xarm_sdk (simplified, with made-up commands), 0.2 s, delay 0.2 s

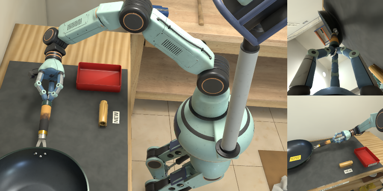R 551 156 134, -8 96 -26, -84 -21 -51, 0, tips 0 -11 146, 6 5 146, -5 2 144. Base. Camera 312 1032 1102, -7 -70 -72, -99 -4 13
arm.set_servo_cartesian([551.5, 155.6, 133.6, -117.0, 55.2, -17.9])
arm.set_gripper_position(2)
arm.move_thumb(0.0, -11.3, 145.6)
arm.move_index(6.4, 5.1, 145.8)
arm.move_middle(-4.5, 2.0, 144.4)
base.move(0.0, 0.0, 0.0)

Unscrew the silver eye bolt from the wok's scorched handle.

arm.set_servo_cartesian([553.5, 155.3, 132.4, -105.1, 5.6, 3.4])
arm.set_gripper_position(16)
arm.move_thumb(0.0, 2.9, 138.2)
arm.move_index(-10.8, -6.3, 133.2)
arm.move_middle(11.7, -7.1, 133.1)
base.move(-0.1, 0.2, 0.0)
